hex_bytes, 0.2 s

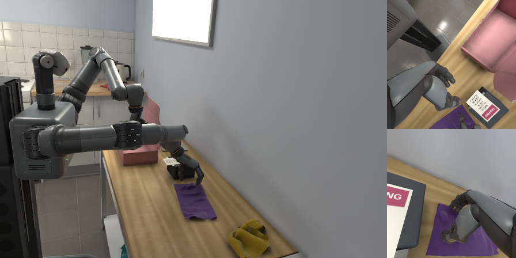R 39 634 1148, 4 100 -1, 99 -4 -11, 60, tips 17 9 123, 27 85 125, 6 85 124, -16 85 121. L -185 467 1222, 67 73 13, 72 -68 12, 36, tips 17 -21 124, 26 -73 125, 6 -73 125, -15 -73 121. Base. Camera 1478, 3 32 95, 100 -9 0

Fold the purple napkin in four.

8257F283881581867C5807FF7ED80080180F80080080F8007FF80D800800800800800800800A0C800800800800800800800800800800800800800800800
